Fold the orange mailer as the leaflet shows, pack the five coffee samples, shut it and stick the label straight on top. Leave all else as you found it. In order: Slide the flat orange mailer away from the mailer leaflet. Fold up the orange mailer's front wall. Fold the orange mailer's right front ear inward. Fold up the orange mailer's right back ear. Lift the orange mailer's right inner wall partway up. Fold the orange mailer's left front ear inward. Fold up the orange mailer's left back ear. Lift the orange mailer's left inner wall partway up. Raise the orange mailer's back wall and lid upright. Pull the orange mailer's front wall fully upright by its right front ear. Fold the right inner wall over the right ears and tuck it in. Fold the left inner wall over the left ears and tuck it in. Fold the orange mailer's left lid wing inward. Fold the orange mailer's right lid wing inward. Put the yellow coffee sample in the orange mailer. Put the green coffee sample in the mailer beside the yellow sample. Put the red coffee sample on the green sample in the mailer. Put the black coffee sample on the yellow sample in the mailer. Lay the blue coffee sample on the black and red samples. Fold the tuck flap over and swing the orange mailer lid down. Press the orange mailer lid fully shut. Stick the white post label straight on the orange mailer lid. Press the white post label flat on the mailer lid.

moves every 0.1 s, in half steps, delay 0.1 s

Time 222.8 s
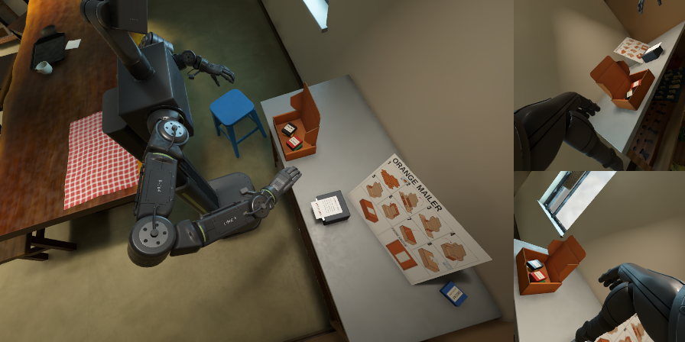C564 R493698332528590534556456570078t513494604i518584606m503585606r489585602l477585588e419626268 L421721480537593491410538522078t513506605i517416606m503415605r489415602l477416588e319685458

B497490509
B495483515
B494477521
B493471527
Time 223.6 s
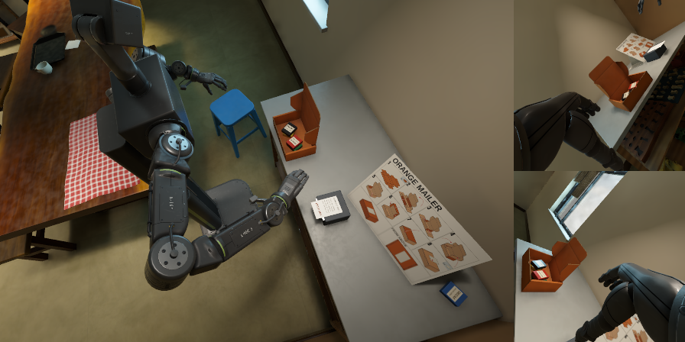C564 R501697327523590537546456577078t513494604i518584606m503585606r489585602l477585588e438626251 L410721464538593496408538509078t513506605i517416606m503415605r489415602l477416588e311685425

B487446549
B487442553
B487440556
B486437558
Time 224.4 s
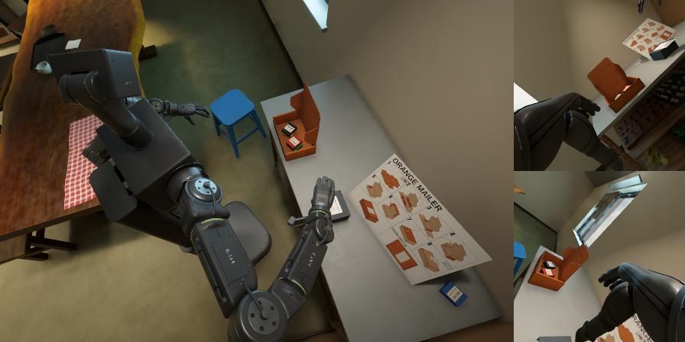C564 R524697318510590543519456588078t513494604i518584606m503585606r489585602l477585588e490626226 L393721418537593508410538479078t513506605i517416606m503415605r489415602l477416588e313685348

B485433561
B486434560
B486436559
B486438557
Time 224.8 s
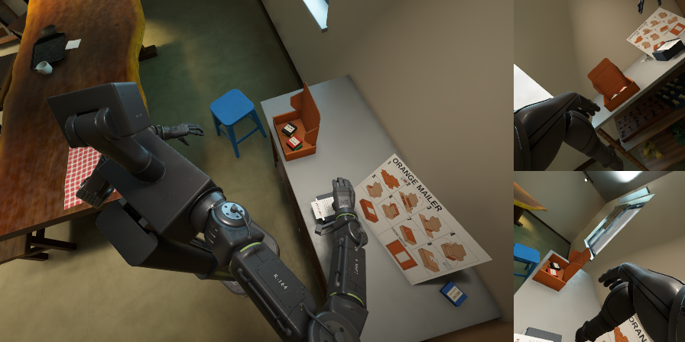C564 R538697317502590544503456590078t513494604i518584606m503585606r489585602l477585588e520626220 L391720391535593515415538463078t513506605i517416606m503415605r489415602l477416588e324685308

B486441554
B487445550
B488449547
B489453543
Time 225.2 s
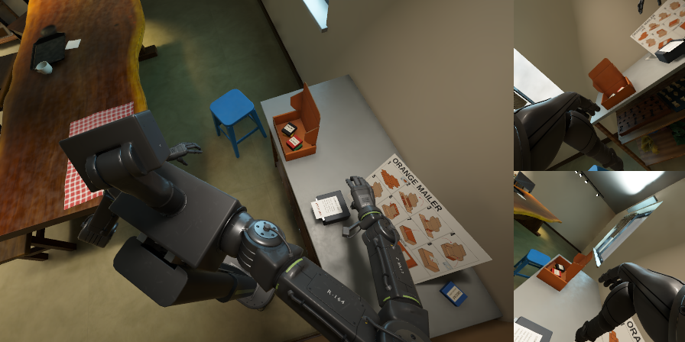C564 R549698317495590544489456589078t513494604i518584606m503585606r489585602l477585588e546626220 L393720368532593520422538450078t513506605i517416606m503415605r489415602l477416588e339685277

B490458538
B491463533
B492469529
B493475524
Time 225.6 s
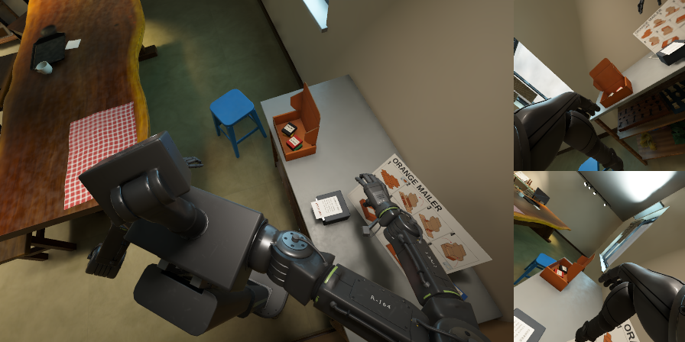C564 R558698319490590543479456587078t513494604i518584606m503585606r489585602l477585588e564626221 L396720352529593524428538442078t513506605i517416606m503415605r489415602l477416588e352685257

B495481518
B497487512
B498494506
hold
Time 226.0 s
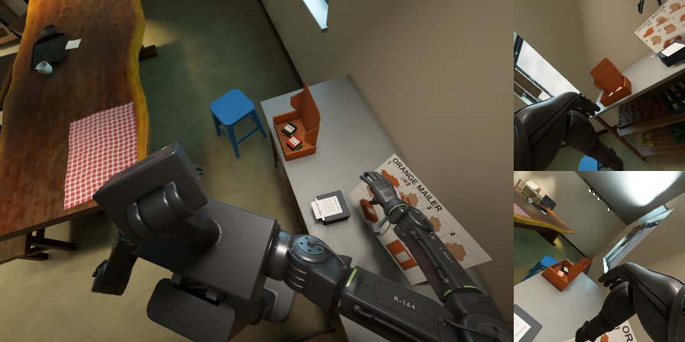C564 R561698320488590542475456586078t513494604i518584606m503585606r489585602l477585588e570626223 L398720346528593525431538439078t513506605i517416606m503415605r489415602l477416588e357685250

hold
hold
hold
hold
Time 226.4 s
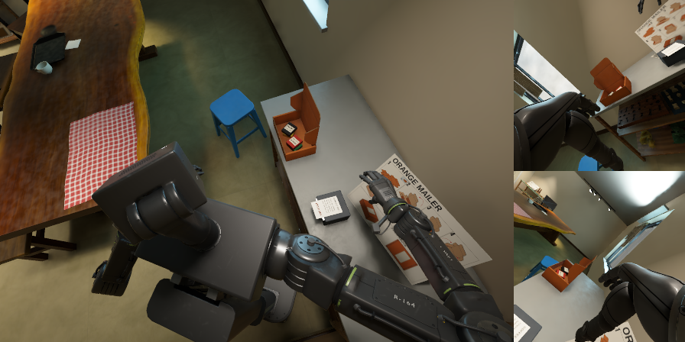C564 R560697321488590542474456586078t513494604i518584606m503585606r489585602l477585588e570626222 L398721346528593525431538439078t513506605i517416606m503415605r489415602l477416588e357685250

R502500499
R513506494498504501500
R539518483492512502500
R582536460487522504500e499486502
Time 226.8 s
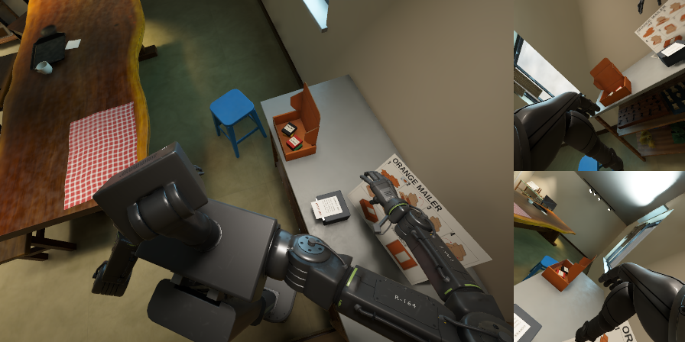C564 R562698320488590542476457587078t513494604i518584606m503585606r489585602l477585588e570626222 L398721346528593525431538439078t513506605i517416606m503415605r489415602l477416588e357685250

R631552432480536503500e497474505
R677556398476548503500e496466509
R715548363474558497500e495458512
R728530326472568495500e496448522
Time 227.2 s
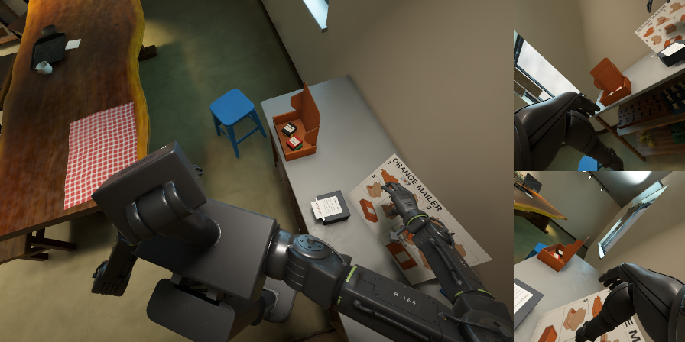C564 R586707307494594533497467594078t513494604i518584606m503585606r489585602l477585588e570621224 L398721346528593525431538438078t513506605i517416606m503415605r489415602l477416588e357685250

R695512306469574502500e496442530
R651496306472578512500e497438542
R616478320475578515500e498440552
R596460340480576510500e501446562
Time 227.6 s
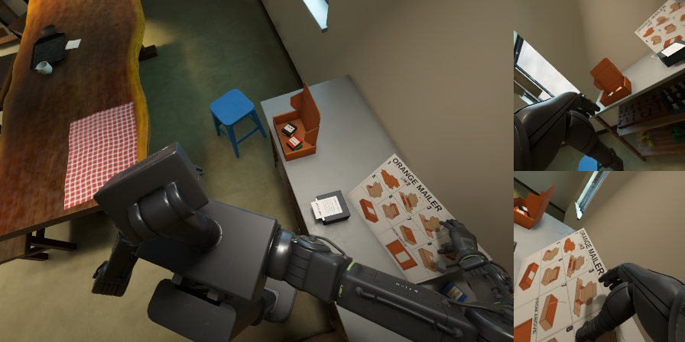C564 R619710274500598518539483591078t513494604i518584606m503585606r489585602l477585588e569611230 L398720346528593525431538439078t513506605i517416606m503415605r489415602l477416588e357685250

R585446366483570505500e502452566
R576438394487560497500e502462568
R565438422490548494500e503472563
R553446446493536491500e502482553
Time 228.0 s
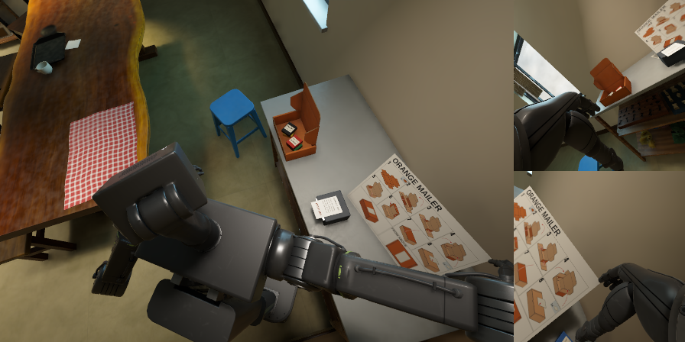C564 R634701251502600508572493569078t513494604i518584606m503585606r489585602l477585588e570604242 L398721346528593525431538439078t513506605i517416606m503415605r489415602l477416588e357685250

R536460467496524493500e503490539
R520474484e502494522
R507488494499506498500e501498510
hold
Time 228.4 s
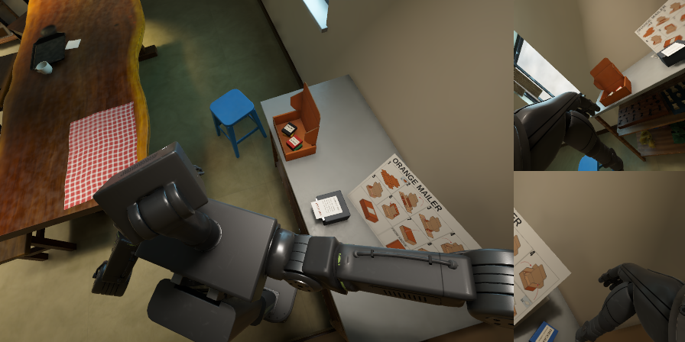C564 R641695245507600505580491559078t513494604i518584606m503585606r489585602l477585588e570603247 L398721346528593525431538439078t513506605i517416606m503415605r489415602l477416588e357685250

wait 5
R496498501
hold
hold
hold
R499530496500498500500t499501501m500499500r500499500l500499500
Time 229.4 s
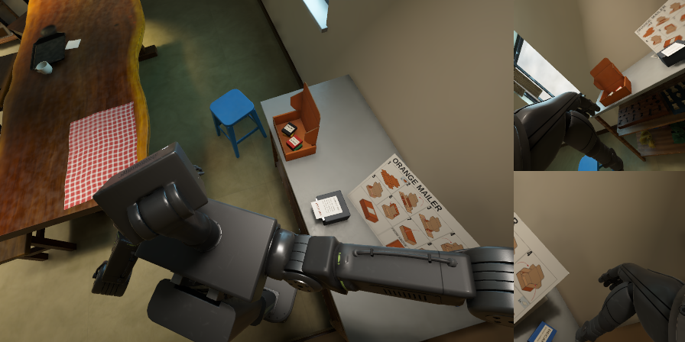C564 R640694245507600505581491559078t513494604i518584606m503585606r489585602l477585588e570603247 L398721346528593525431538439078t513506605i517416606m503415605r489415602l477416588e357685250

R502564491499494498500
R505592488
R506592486499494498500l500499501
R504566491
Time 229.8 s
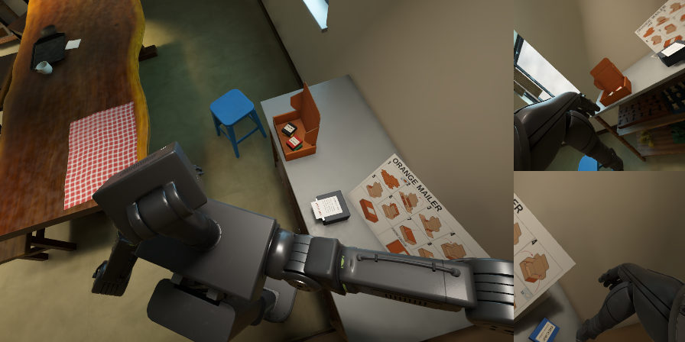C564 R641707243507600506579491561077t512495605i518584606m503584605r489584602l477584588e574613242 L398721346528593525431538439078t513506605i517416606m503415605r489415602l477416588e357685250

hold
Rl500501500
hold
hold
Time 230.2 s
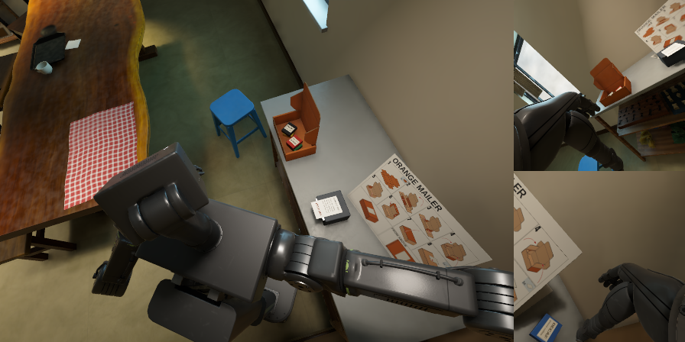C564 R642712243507600505578491562077t512495605i518584606m503584605r489584602l477583588e574616241 L398721346528593525431538438078t513506605i517416606m503415605r489415602l477416588e357685250

hold
R500506500 L500506500
R498516501e502518506 L498516501e500516500
R498530501e502532506 L498532501e500532500
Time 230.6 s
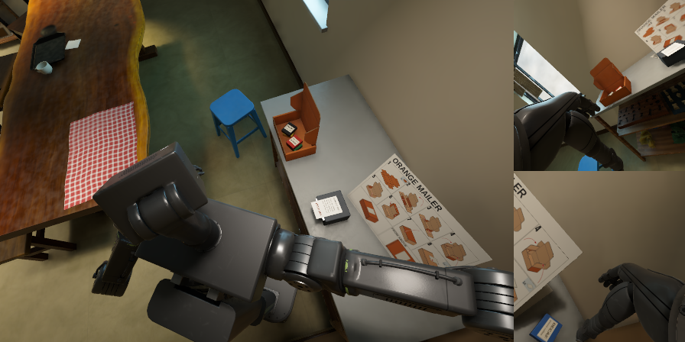C564 R642713242507600505578491562077t512495605i518584606m503584605r489584602l477583588e575617241 L398722346528593525431538439078t513506605i517416606m503415605r489415602l477416588e357686250

R496542501e501546504 L498544501e500546500
R498552501e502554499 L498556501e502552499
R498560501e501560498 L498564501e502554501
R498558501e501558498 L498560501e502554501
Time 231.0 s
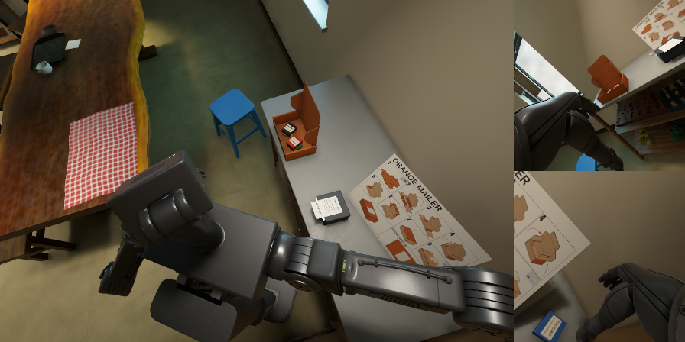C564 R642722242507600505578491562077t512495605i518584606m503584605r489584602l477583588e575626241 L398731346528593525431538439078t513506605i517416606m503415605r489415602l477416588e358694250

R498554501e499554498 L498554501e500552500
R498550501500498500500e500552500 L496552501e500552500
R498550501e500552500 L496554501e500552500
R498546501e500550500 L496550501e500550500
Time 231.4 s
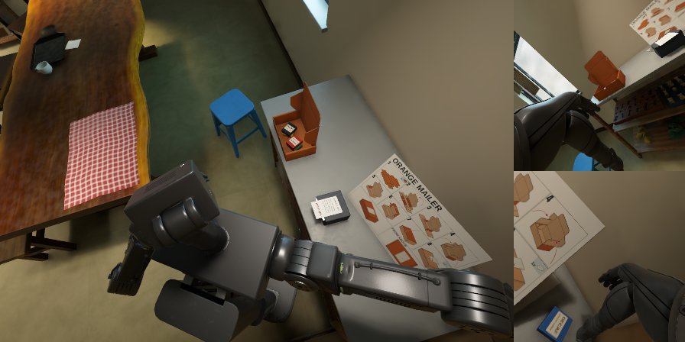C564 R642731242507600505578491562077t512495605i518584606m503584605r489584602l477583588e575636241 L398740346528593525431538439078t513506605i517416606m503415605r489415602l477416588e358703250

R498548501e500550500 L498550501e500550500
R498548501e500550500 L498550501e500550500
R496548501e500548500 L498550501e498550501
R496550501e500550500 L498550501e500552500
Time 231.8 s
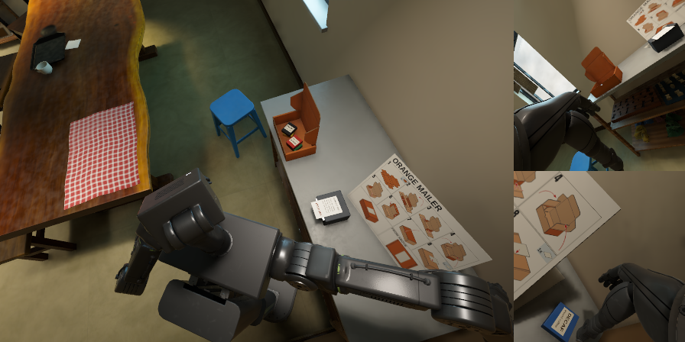C564 R642740242507600505578491562077t512495605i518584606m503584605r489584602l477583588e575645241 L398749346528593525431538439078t513506605i517416606m503415605r489415602l477416588e358712250

R498548501e500548500 L498550501e500552500
R498548501e500550500 L498550501e500552500
R498550501e500550500 L498552501e500552500
R498548501e500550500 L498552501e498552501
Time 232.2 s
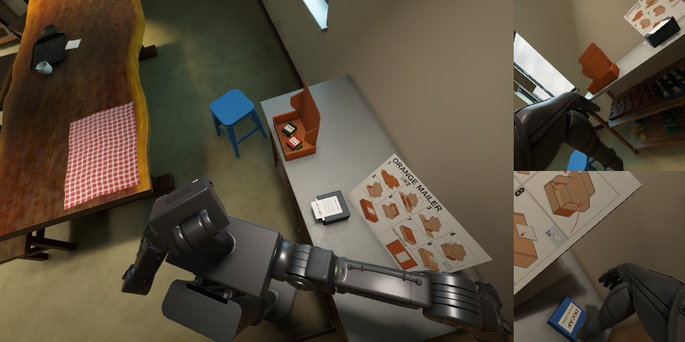C564 R642749242507600505578491562077t512495605i518584606m503584605r489584602l477583588e575654241 L398758346528593525431538439078t513506605i517416606m503415605r489415602l477416588e358721250

R498546501e499548502 L498548501e498550501
R498536501e497540505 L498538501e496548501
R498524501 L498526501e496534501
hold
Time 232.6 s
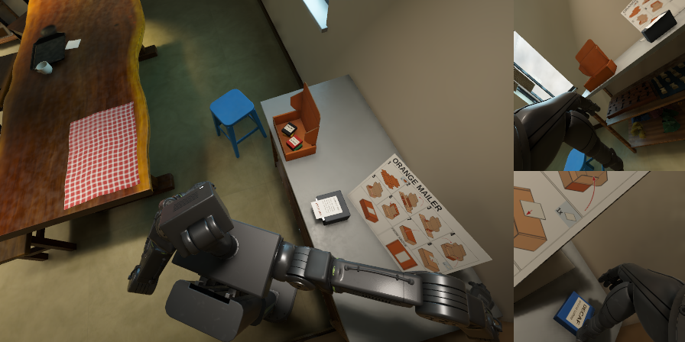C564 R642756242507600505578491562077t512495605i518584606m503584605r489584602l477583588e575661241 L398765346528593525431538438078t513506605i517416606m503415605r489415602l477416588e357729250

hold
hold
R498526501
R499552502
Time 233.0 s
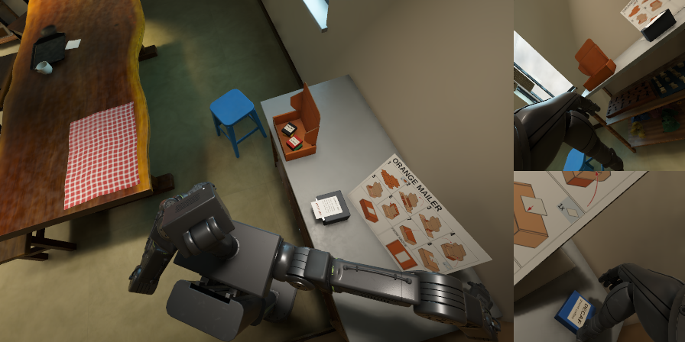C564 R642758242507600505578491562077t512495605i518584606m503584605r489584602l477583588e575662241 L398766346528593525431538439078t513506605i517416606m503415605r489415602l477416588e357730250

R501566502500502500500
R501564502
R498552501
R498542501500500500500
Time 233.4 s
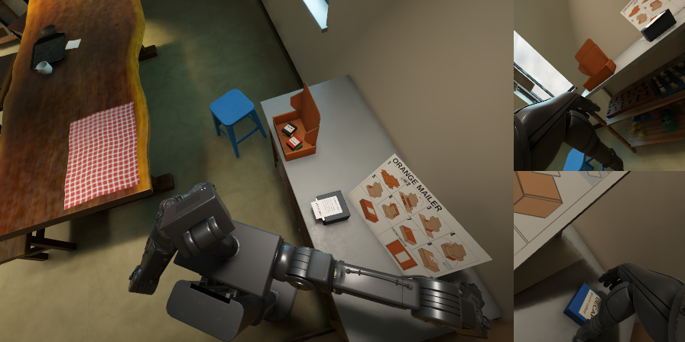C564 R642769243507600505578491562077t512495605i518584606m503584605r489584602l477583588e576671238 L398766346528593525431538439078t513506605i517416606m503415605r489415602l477416588e357730250

R498526501
hold
hold
hold
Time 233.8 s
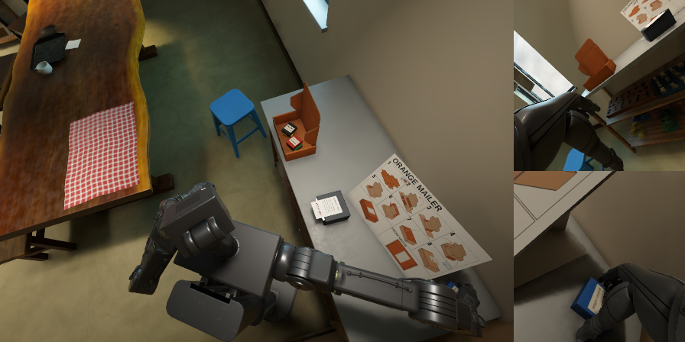C564 R642772243507600505578491562077t512495605i518584606m503584605r489584602l477583588e577675237 L398766346528593525431538439078t513506605i517416606m503415605r489415602l477416588e357730250

hold
Rt500504500i500495500m500495500r500494500l500495502
Rt500510500i500489500m500489500r500489500l500490503
Rt500510500i500489500m500489500r500488500l500488503
Rt500509500i500490500m500488500r500488500l499495501
Rt500509500i500491500m500495500r500495500l499499499
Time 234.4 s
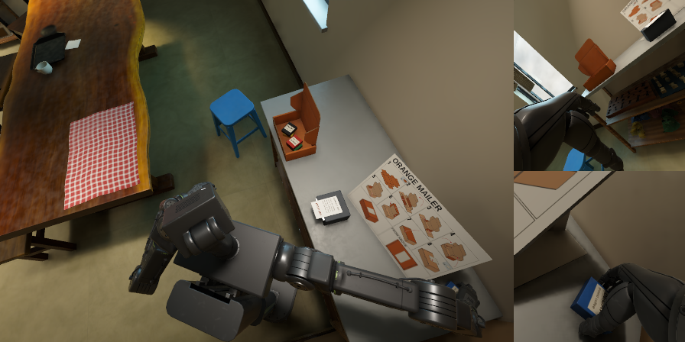C564 R642772243507600505578491562057t512504605i518573606m503574606r489573602l478570593e577675237 L398766346528593525431538439078t513506605i517416606m503415605r489415602l477416588e357730250

Rt500505500i500497500m500495500r501500500l499502498
Rt500502500i500501500m500499500r500499500l499500498
Rt500511499i500496499m500497499l499498498
Rt501520498i500491499m501494499r500497500
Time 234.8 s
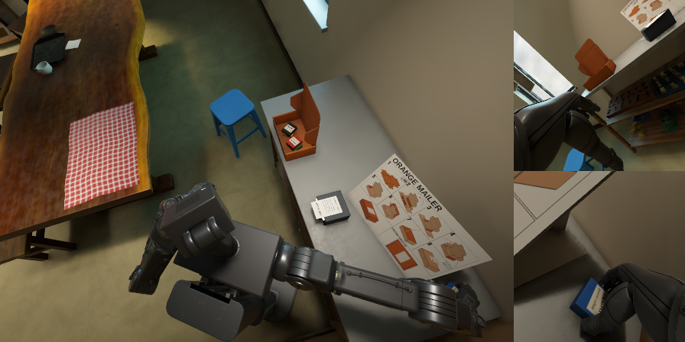C564 R642772243507600505578491562053t513505605i518571606m503570606r490570602l477568592e577675237 L398766346528593525431538439078t513506605i517416606m503415605r489415602l477416588e357730250

Rt501522498i500489499
Rt501523497i500487499m500491499r500497500l500499500
Rm500490498r500496500l500498500
hold
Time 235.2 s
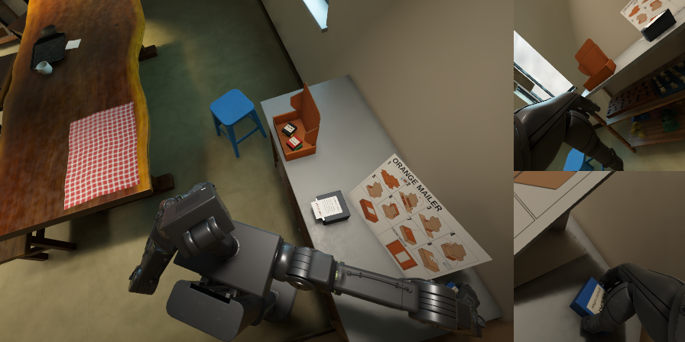C564 R642772243507600505578491562049t513507605i518569605m503569605r489570602l477566591e577675237 L398766346528593525431538439078t513506605i517416606m503415605r489415602l477416588e357730250

Rt500523496
hold
hold
hold
hold
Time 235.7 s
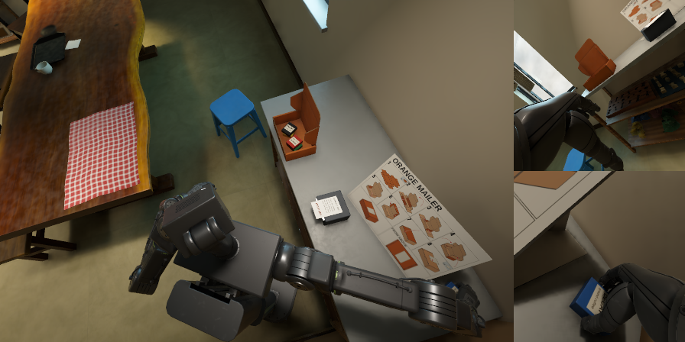C564 R642772243507600505578491562049t513507605i518569605m503569605r489569602l477565591e577675237 L398766346528593525431538439078t513506605i517416606m503415605r489415602l477416588e357730250

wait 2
R498486501
R498464501
R498438501
R496418501
R496406501t499523497m500492499r501497499
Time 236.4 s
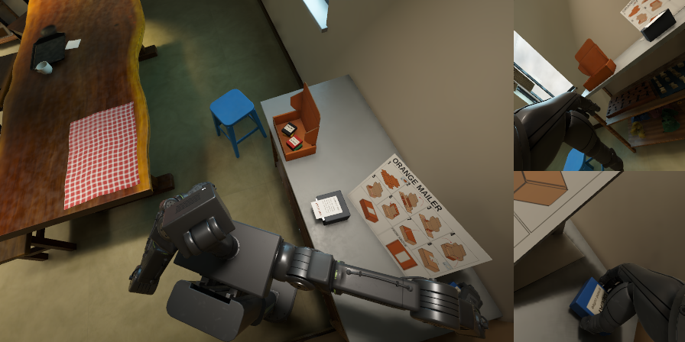C564 R642766242507600505578491562049t513507605i518569605m503569605r489569602l477565591e576667239 L398766346528593525431538439078t513506605i517416606m503415605r489415602l477416588e357730250

R498400501
R499394502
R498392501e479428535
R498410501
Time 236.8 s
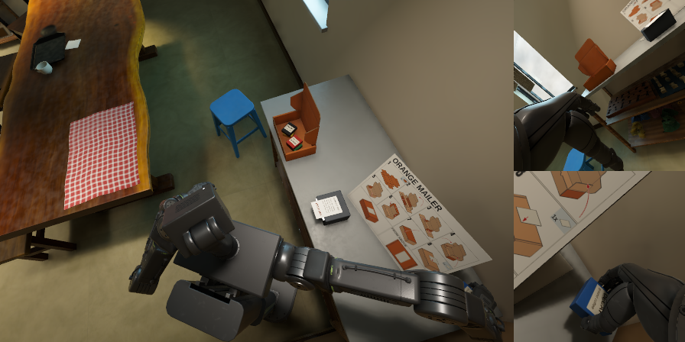C564 R642748243507600505578491562049t513507605i518569605m503569605r490569602l477565591e572654244 L398766346528593525431538439078t513506605i517416606m503415605r489415602l477416588e357730250

R498446501
hold
hold
hold
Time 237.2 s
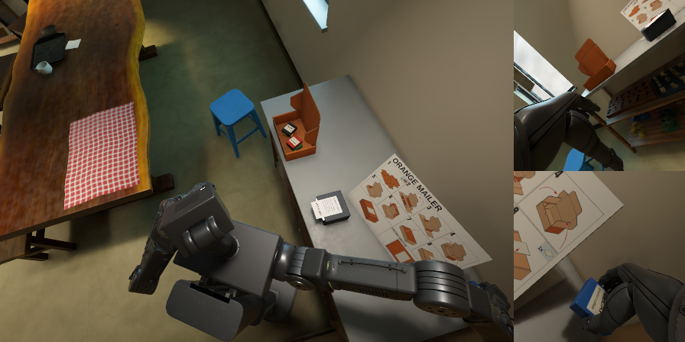C564 R642739243507600505578491562049t513507605i518569605m503569605r490569602l477565591e571650246 L398766346528593525431538438078t513506605i517416606m503415605r489415602l477416588e357730250

R498498501
R496494501 L498498501
R496486501e500488500 L498490501e500490500
R498474501e500476500 L498476501e500476500
